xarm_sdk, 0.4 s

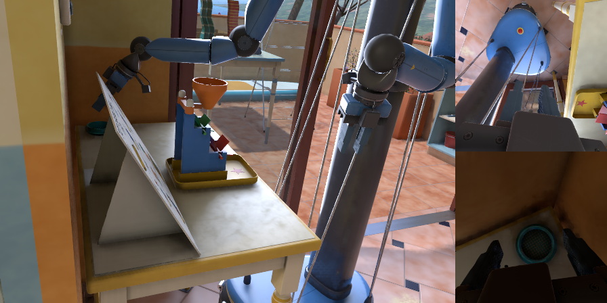R 551 -544 105, 52 -28 -81, -48 -88 0, 94. L 218 179 172, -11 -18 -98, 85 -53 0, 27. Base. Camera 946 647 471, -57 -72 -39, -81 59 9
right.set_servo_cartesian([551.2, -544.4, 104.9, -179.9, -36.2, -28.6])
right.set_gripper_position(850)
left.set_servo_cartesian([217.8, 179.2, 171.9, 179.9, 12.3, 58.0])
left.set_gripper_position(243)
base.move(0.0, 0.0, 0.0)

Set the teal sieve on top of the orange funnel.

right.set_servo_cartesian([550.2, -547.4, 83.2, -179.8, -36.2, -28.7])
left.set_servo_cartesian([217.7, 177.5, 172.3, 180.0, 12.2, 58.0])
base.move(-0.1, -0.5, 0.0)
